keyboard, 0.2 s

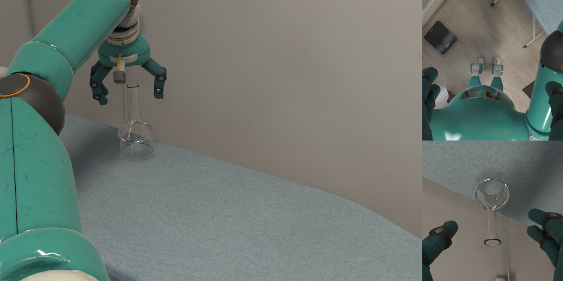R -155 358 995, -2 88 47, -100 0 -5, 86, tips 0 -52 146, 12 51 147, -12 51 147. L -356 154 552, 0 100 0, 98 0 18, 126, tips 0 75 145, 12 -74 147, -12 -74 147. Camera 1385, 0 42 91, 100 1 0

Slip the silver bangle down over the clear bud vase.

R> d1 r30 s18
